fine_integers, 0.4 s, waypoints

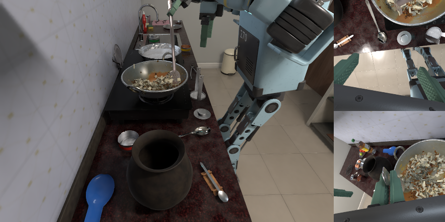R 485 99 1299, 48 69 -54, 50 -72 -47, 5. L 360 257 1242, 0 1 -100, -35 -93 -1, 108. Base. Camera 520 945 1453, -1 -78 -62, -100 2 -1
48469,9943,129890,-22512,-4138,-8910,501,36042,25745,124164,-30818,5650,70,10768,0,0,0

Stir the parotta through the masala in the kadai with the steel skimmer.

49041,9747,126516,-22544,-4490,-8942,0,36066,25696,124146,-30820,5650,73,10768,-11,-19,-1
